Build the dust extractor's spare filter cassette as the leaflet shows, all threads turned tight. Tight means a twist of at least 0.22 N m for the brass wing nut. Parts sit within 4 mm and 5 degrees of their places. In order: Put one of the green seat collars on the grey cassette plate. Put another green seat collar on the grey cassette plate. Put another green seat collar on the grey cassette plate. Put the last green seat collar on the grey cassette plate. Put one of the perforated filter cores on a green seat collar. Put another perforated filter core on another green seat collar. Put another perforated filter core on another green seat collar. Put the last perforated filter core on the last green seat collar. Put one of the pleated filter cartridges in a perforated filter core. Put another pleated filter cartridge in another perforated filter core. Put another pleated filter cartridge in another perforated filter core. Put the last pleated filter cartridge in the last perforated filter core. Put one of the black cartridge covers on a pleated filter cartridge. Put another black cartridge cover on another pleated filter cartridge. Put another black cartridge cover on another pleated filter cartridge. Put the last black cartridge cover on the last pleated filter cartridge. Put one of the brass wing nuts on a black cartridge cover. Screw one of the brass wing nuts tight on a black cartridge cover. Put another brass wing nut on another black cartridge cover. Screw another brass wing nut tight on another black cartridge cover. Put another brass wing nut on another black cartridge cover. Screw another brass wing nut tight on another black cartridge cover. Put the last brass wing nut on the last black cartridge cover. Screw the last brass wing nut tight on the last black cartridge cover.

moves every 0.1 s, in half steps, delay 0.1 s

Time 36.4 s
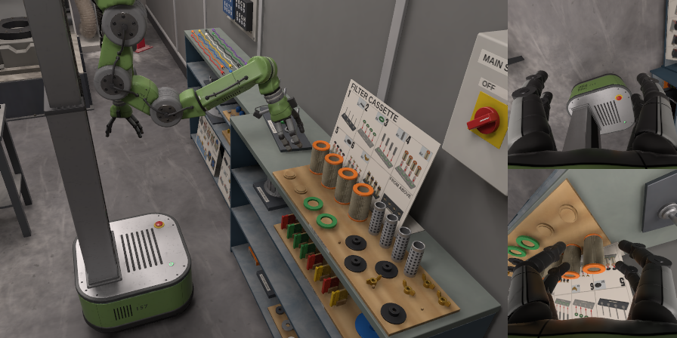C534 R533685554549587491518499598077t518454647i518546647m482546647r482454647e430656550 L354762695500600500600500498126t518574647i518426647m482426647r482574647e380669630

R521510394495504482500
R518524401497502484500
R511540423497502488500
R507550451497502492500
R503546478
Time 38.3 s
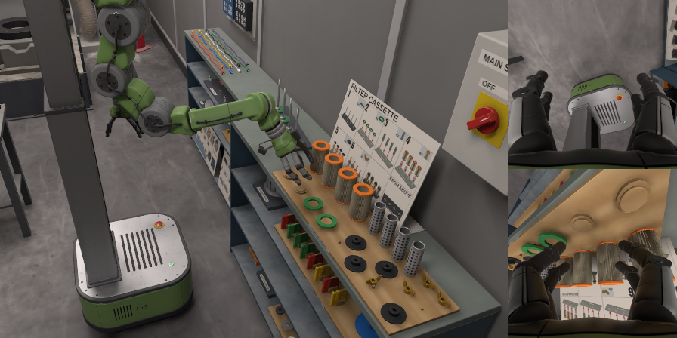C534 R538696531559580488520500598077t518454647i518546647m482546647r482454647e426661546 L354762695500600500600500498126t518574647i518426647m482426647r482574647e380669629

B496469501
B494456502
B493452502
B493454502
B495464501
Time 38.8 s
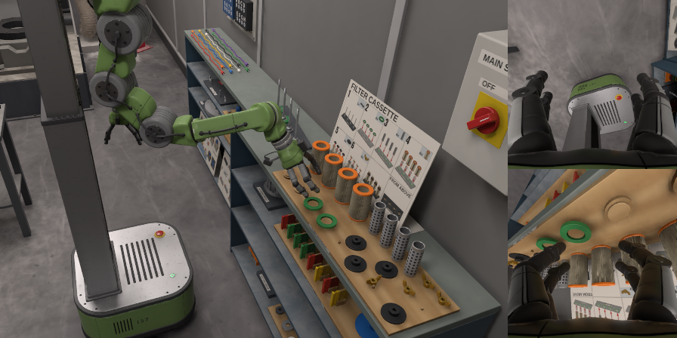C534 R542697513559580489520499598077t518454647i518546647m482546647r482454647e429661531 L358762676500600500600500499126t518574647i518426647m482426647r482574647e384669613

B497480501
hold
hold
hold
hold
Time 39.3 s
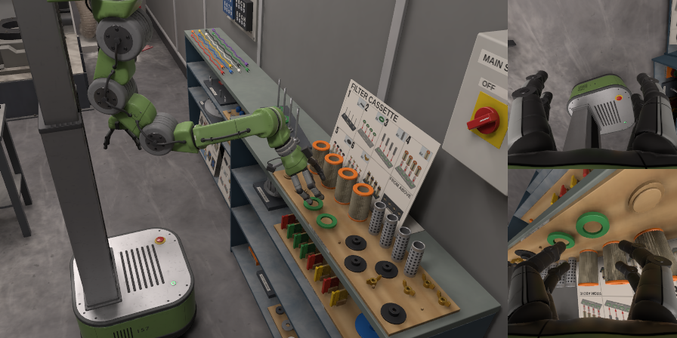C534 R544696509559580488519500598077t518454647i518546647m482546647r482454647e431661521 L358763670500600499600500499126t518574647i518426647m482426647r482574647e385669605

hold
R501502492500500500500
hold
hold
hold
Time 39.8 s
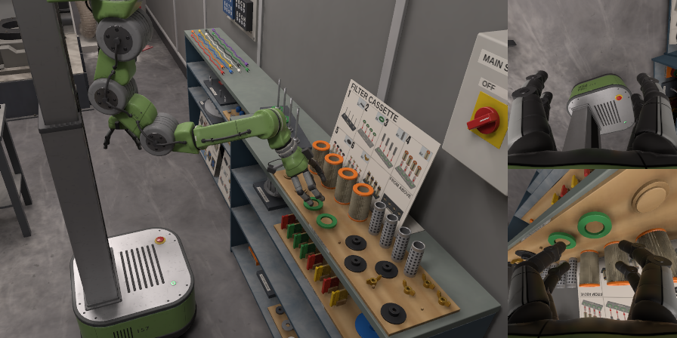C534 R544697507559580488519500598077t518454647i518546647m482546647r482454647e431661521 L359762669500600500600500499126t518574647i518426647m482426647r482574647e386669604

hold
hold
hold
hold
hold
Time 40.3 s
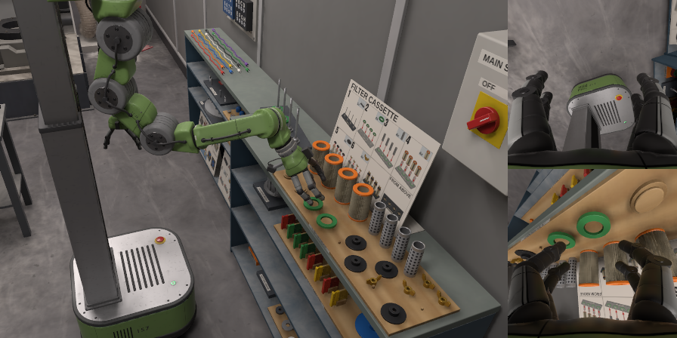C534 R544696507559580488519500598077t518454647i518546647m482546647r482454647e431661521 L359762669500600500600500499126t518574647i518426647m482426647r482574647e386669604

hold
R506510502t500503500i500497500m500497500r500503500
R514524501t500505500i500495500m500495500r500505500
R512538501i500495500
R504544500t500502500
R498536500t500506499i500491499m500491499r500509499
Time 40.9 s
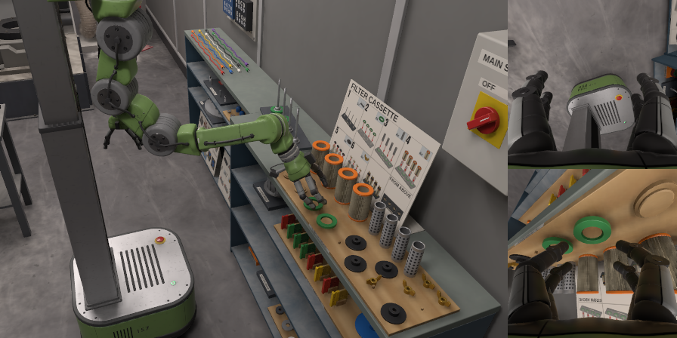C534 R546703507559580488519500598067t518458647i518542647m482541647r482459647e433662521 L359762669500600500600500499126t518574647i518426647m482426647r482574647e386669604

R498524500t500501500i500498500m500498500r500502500
R498512500i500501500m500501500r500499500
hold
Ri500502500
hold
R498498500
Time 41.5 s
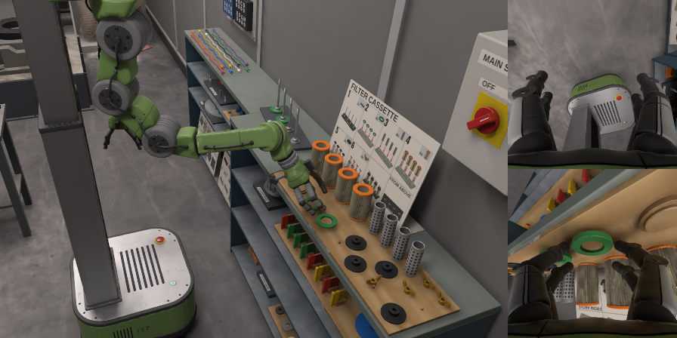C534 R546707507559580488519500598065t518459647i518540646m482540646r482460646e433663521 L359762669500600500600500499126t518574647i518426647m482426647r482574647e386669604

hold
hold
R498498498
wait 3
Rt500506500i500494500m500494500r500506500
Rt500511500i500489500m500489500r500511500
Rt500512500i500488500m500488500r500512500
Rt500501500i500497500m500488500r500512500
Rt500502499i500497499m500499500r500501500
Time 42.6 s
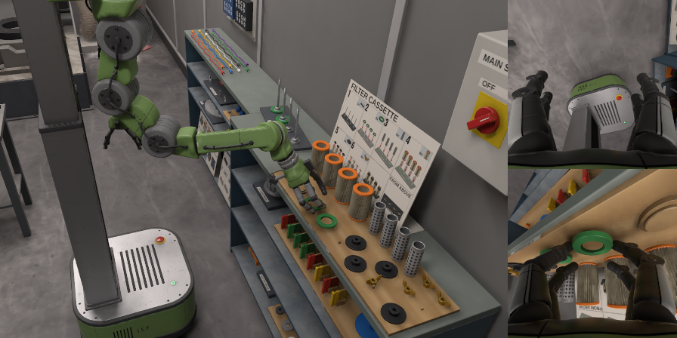C534 R546707507559580488519500598054t518466647i518536647m482530647r482470646e432663521 L359762669500600500600500499126t518574647i518426647m482426647r482574647e386669604

Rt500506498i500491498m500497499r500503499
Rt500511497i500486497m500493497r500507497
Rt500511498i500485497m500491497r500509497
R498488500t500512498i500483497m500492498r500508498
R498468500
R500442506
